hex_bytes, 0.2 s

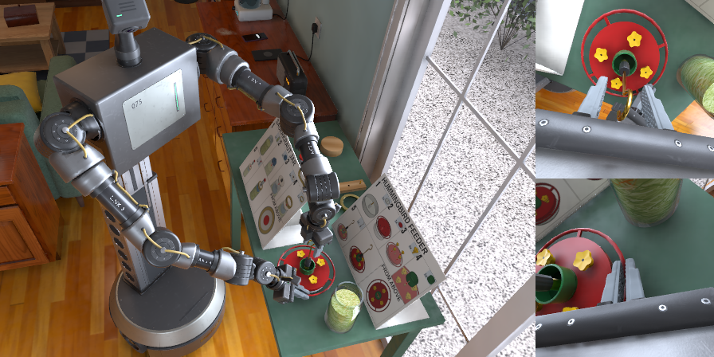R 196 1287 698, 74 68 1, -11 14 -98, 5. L 208 1157 795, 0 100 0, 49 0 -87, 48. Camera 1324, 4 73 68, 100 -6 0

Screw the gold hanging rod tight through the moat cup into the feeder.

800800800800800800FF08028048017FA804261911
